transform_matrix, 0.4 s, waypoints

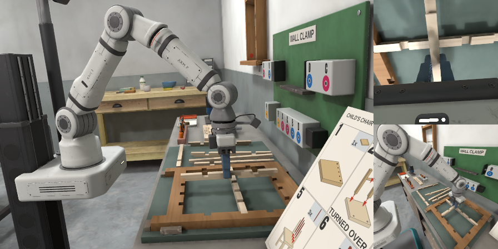R 581 -205 67, 0 0 -100, 4 -100 0, 14. Camera 548 -1002 383, -9 97 -21, 99 7 -8
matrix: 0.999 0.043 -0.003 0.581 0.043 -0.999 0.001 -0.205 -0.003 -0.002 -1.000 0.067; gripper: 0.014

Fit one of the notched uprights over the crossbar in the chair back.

matrix: 0.999 0.043 -0.002 0.580 0.043 -0.999 0.001 -0.204 -0.002 -0.001 -1.000 0.052; gripper: 0.000
